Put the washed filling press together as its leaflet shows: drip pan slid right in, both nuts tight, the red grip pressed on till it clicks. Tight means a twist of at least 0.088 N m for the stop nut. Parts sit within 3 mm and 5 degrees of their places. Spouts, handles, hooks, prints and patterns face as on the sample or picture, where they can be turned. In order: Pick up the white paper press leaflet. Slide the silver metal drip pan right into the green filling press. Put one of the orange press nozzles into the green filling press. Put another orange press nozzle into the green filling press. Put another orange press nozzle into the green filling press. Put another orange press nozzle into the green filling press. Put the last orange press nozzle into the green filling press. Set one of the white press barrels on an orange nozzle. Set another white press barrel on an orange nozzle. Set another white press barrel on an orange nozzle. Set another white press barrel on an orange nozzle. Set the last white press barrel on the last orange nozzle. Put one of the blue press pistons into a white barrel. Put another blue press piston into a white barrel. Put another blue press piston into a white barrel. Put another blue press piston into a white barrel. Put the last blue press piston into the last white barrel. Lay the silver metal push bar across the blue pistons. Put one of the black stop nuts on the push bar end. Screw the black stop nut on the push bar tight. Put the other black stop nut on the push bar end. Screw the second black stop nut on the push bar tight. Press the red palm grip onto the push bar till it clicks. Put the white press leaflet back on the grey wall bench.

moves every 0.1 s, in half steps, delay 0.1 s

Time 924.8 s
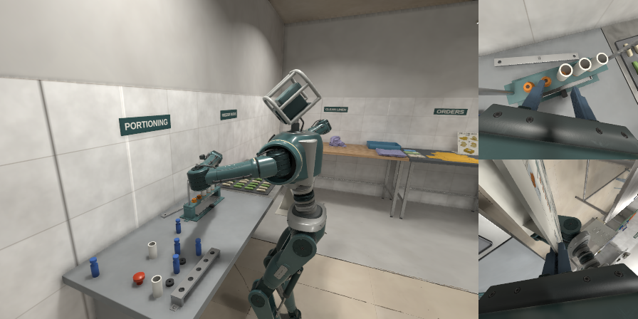C515 R585614613512568428580450467003e635540620 L448615552464583543577500564052e460572452

L455504393496462496500
L451508393496462496500
L449510395498462498500
L447510397498460498500
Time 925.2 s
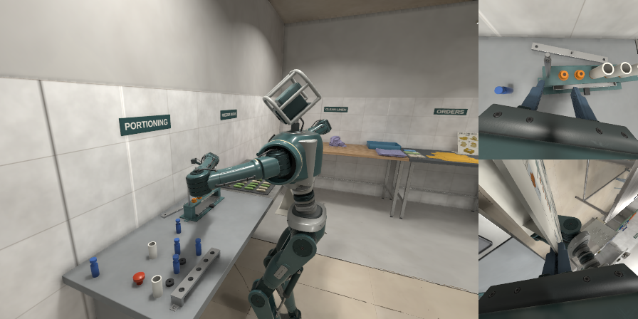C515 R585614613512568428580450467003e635540620 L438616529456585529555500583052e465571435

L447512397498460496500
L449514397498462496500
L451516397498462496500
L451518397498462496500
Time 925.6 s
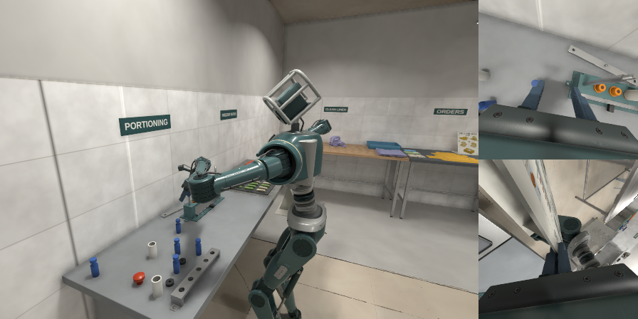C515 R585614613512568428580450467003e635540620 L428618509452586517532499595052e469571426

L453520395498462496500
L455520395498462498500
L459522395498462498500e523492469
L461526395500460496500e523488469
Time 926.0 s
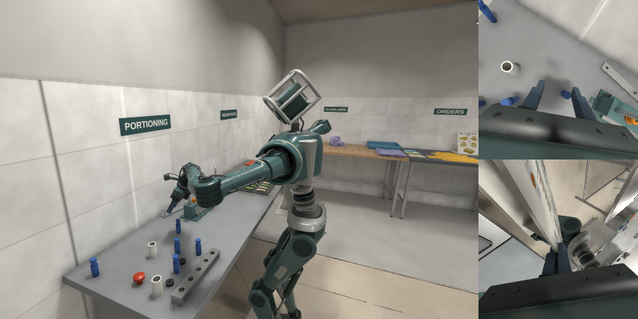C515 R585614613512568428580450467003e635539620 L417623484452587500501500600052e476569415

L465528395500460496500
L471532399500464496500
L482536412500468498500
L490536430500472498500
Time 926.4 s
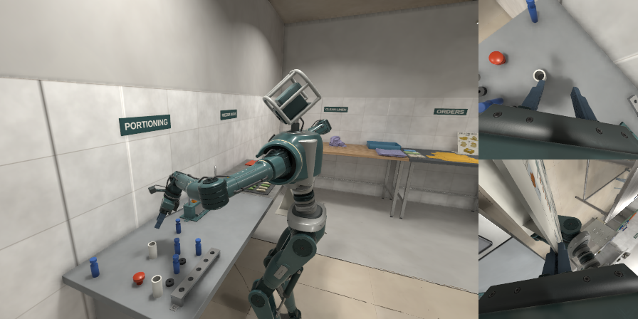C515 R585614613512568428580450467003e635539620 L410629461456589487473500596052e480569410

L495534460500484498500
L498528484500494500500
hold
hold
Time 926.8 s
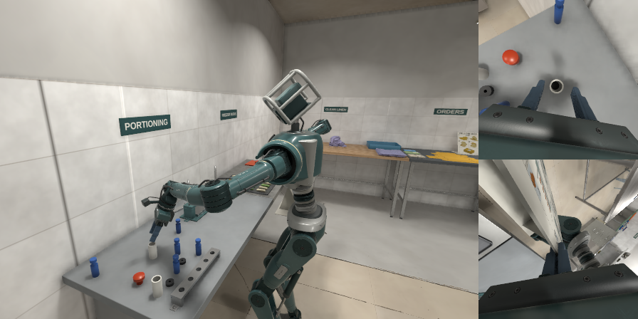C515 R585614613512568428580450467003e635539620 L409636454458589483463500593052e481570409

hold
L500500500
L498504500
L496512498
L494522498
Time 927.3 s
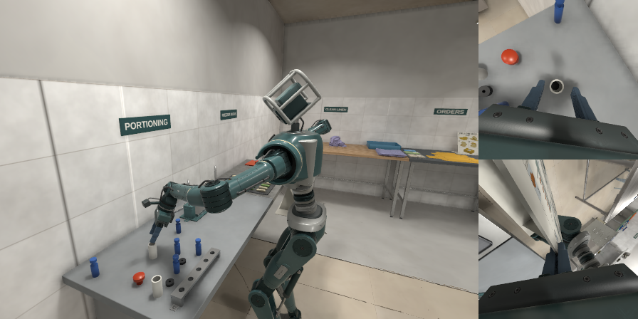C515 R585614613512568428580450467003e635539620 L409636454458589483463500593052e481570409

L494532496500498500500
L494538498
L496540498
L496538498
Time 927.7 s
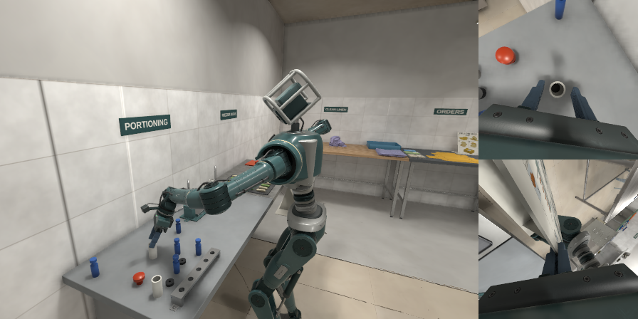C515 R585614613512568428580450467003e635539620 L408643453458589483462500592052e480572411

L498532498
L500522500
L500510500
hold
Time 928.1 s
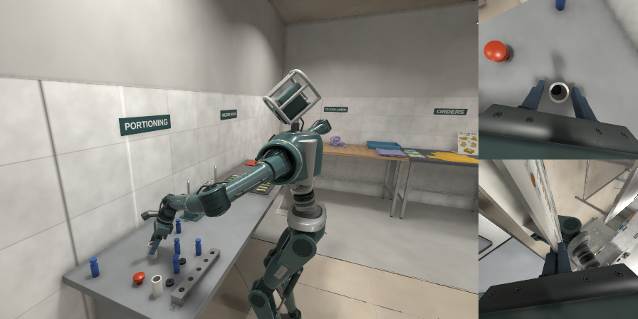C515 R585614613512568428580450467003e635539620 L407649453458589483462500592052e480575412

hold
L500500500500500500475
hold
hold
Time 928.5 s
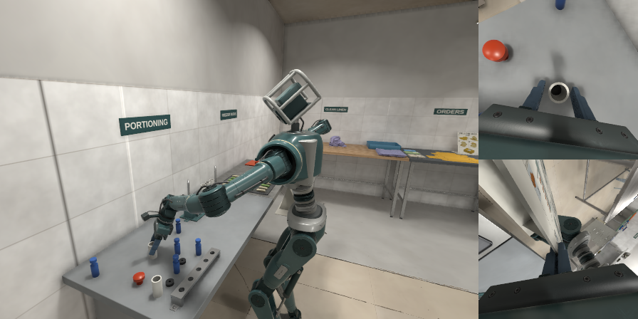C515 R585614613512568428580450467003e635539620 L407650453458589483462500592041e480575412

hold
hold
hold
L500496500500500500495
L498486500
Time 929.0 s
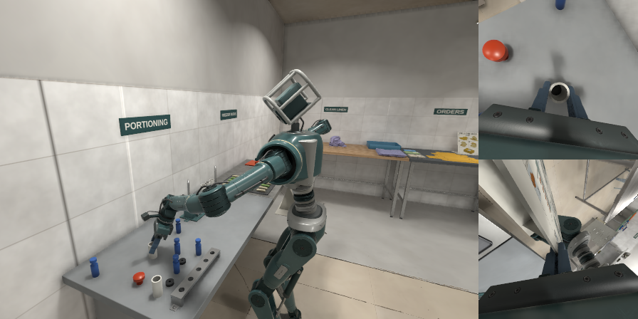C515 R585614613512568428580450467003e635539620 L407650453458589483462500592032e480575412

L498472502500502500500
L500458514500508500500
L505450532500516500500
L514446560500524500500
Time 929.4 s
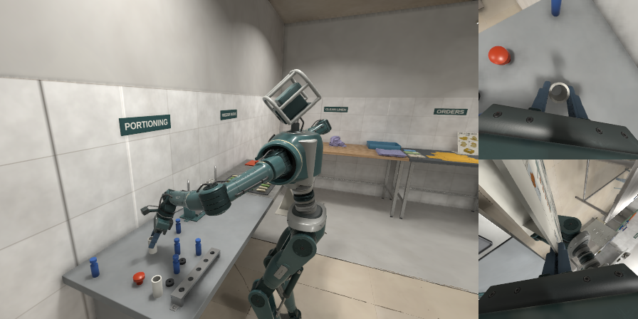C515 R585614613512568428580450467003e635539620 L407641456457589486468500595032e480572411

L526448581500532500500
L534454593500534500500
L537460597500534500500e481492520
L541466599500534500500e477492525
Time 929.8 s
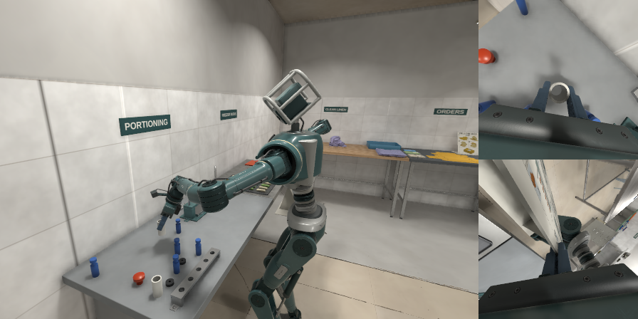C515 R585614613512568428580450467003e635539620 L414631475455589496492500600032e477571414

L543470599500536500500
L545472599500536498500
L545472599500534498500
L545476599500534500500
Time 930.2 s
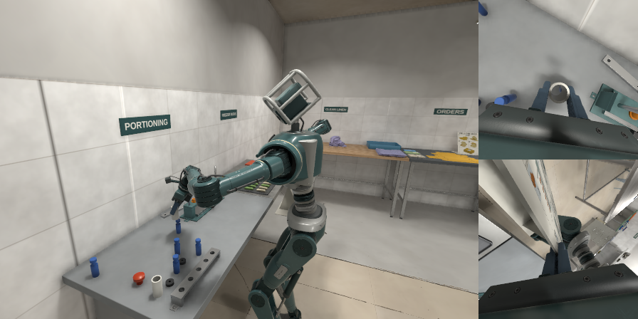C515 R585614613512568428580450467003e635539620 L424625497456589508518500598032e472571421

L545478601502534500500
L545480601502534500500
L545482601500534500500
L543484601500536500500
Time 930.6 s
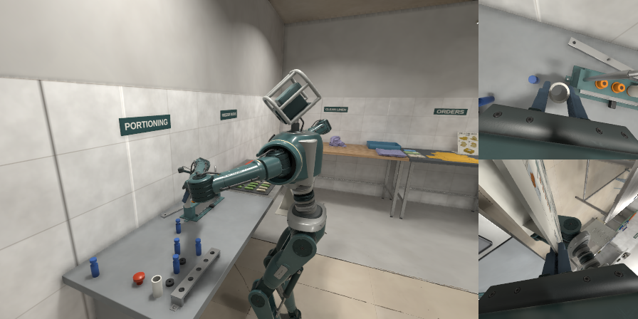C515 R585614613512568428580450467003e635539620 L433621516458589518539500592032e467572430

L539486603500536500500e474492573
L537490605502534500500e478494577
L529494607502534500500
L517500604500534498500
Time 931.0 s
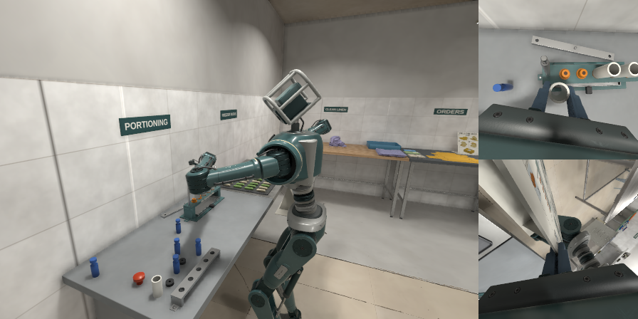C515 R585614613512568428580450467003e635539620 L441618539464589528562500578032e461571446

L501506594500530500500
L484512572502526500500
L475518547502520500500
L479520521500512500500
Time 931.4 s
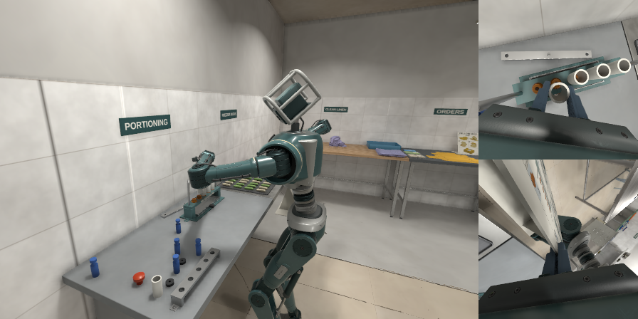C515 R585614613512568428580450467003e635539620 L440620557472589535577500563032e460572462

L488518506
L496510502
hold
hold
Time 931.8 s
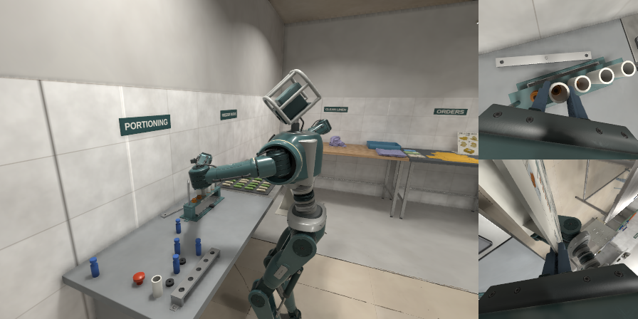C515 R585614613512568428580450467003e635539620 L438623559473589536580500561032e460574465

L500500498
hold
L500500498
L500502498
hold
L500500498
hold
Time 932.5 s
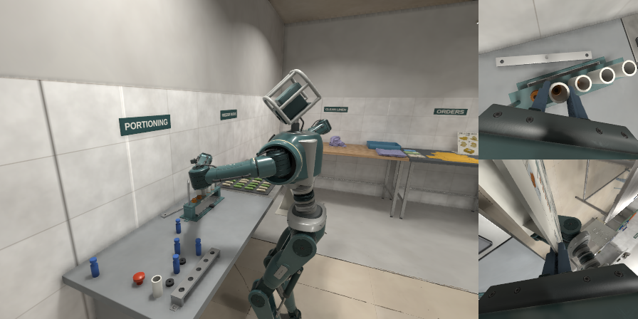C515 R585614613512568428580450467003e635539620 L438623558473589536580500561032e460574464

hold
L500500500
L502504500
L502510500
L502512500
L500510500
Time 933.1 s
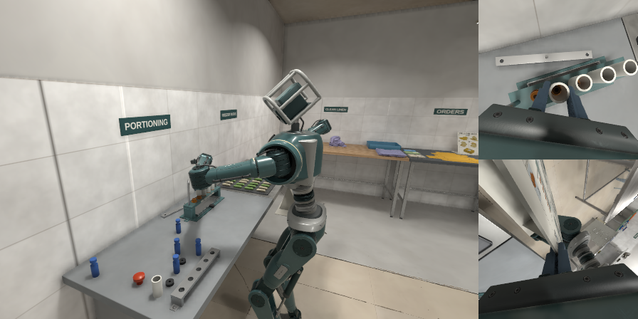C515 R585614613512568428580450467003e635539620 L438624558473589536580500561032e460574464

L500510500
L500512500
L500512500
L500512500
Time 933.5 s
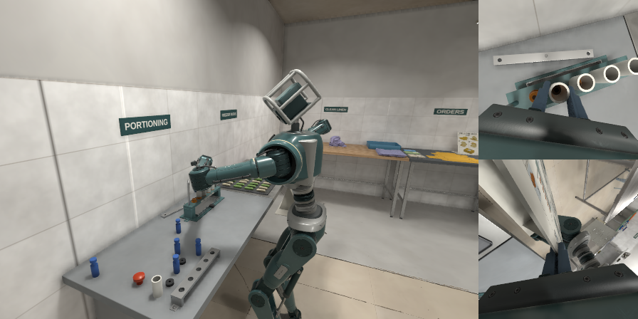C515 R585614613512568428580450467003e635539620 L438627558473589536580500561032e460576464

L500512500
L500512500
L500510500
L500514500
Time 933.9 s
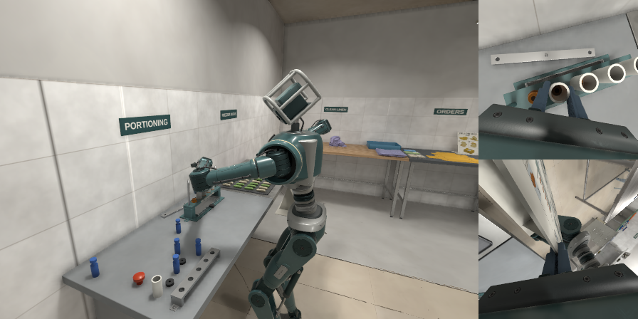C515 R585614613512568428580450467003e635539620 L438629558473589536580500561032e461577464

L500500500500500500500
hold
hold
hold
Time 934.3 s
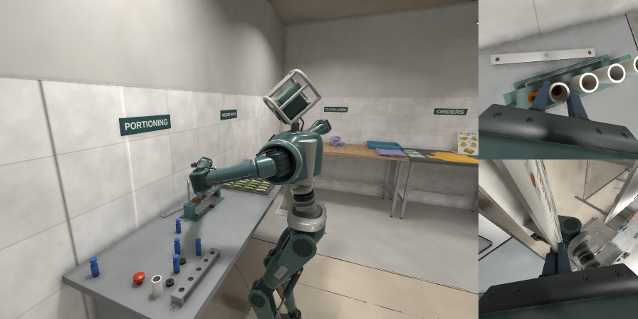C515 R585614613512568428580450467003e635539620 L438629558472589536579500561032e461577464

hold
hold
L500500500500500500510
L500500500500500500506
hold
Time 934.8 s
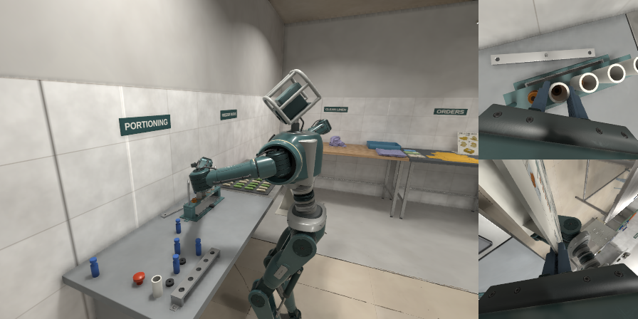C515 R585614613512568428580450467003e635539620 L438629558472589536579500561038e461577464

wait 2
L502492498
L504478496
L506460492
L508450488
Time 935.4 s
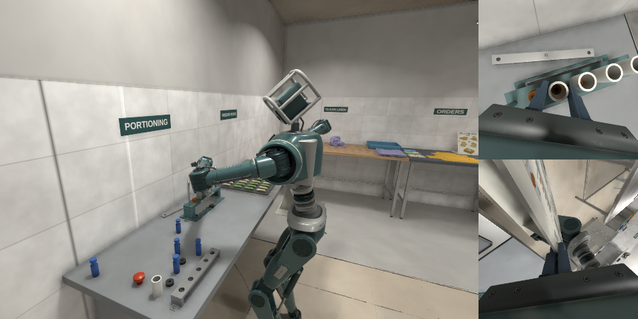C515 R585614613512568428580450467003e635539620 L439627558472589536580500561038e460576463

L513452474500492500500
L517462454500482500514
L514474428500472500500
L502482406500466500500
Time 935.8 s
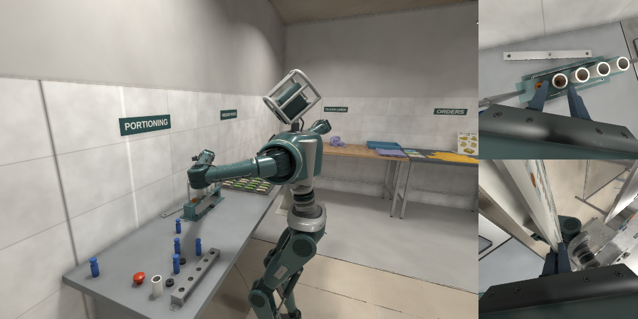C515 R585614613512568428580450467003e635539620 L442616550469589534574500567046e460571455

L491490392500462500500
L485496388500462498500
L483500388498462498500
L481504387498460500500
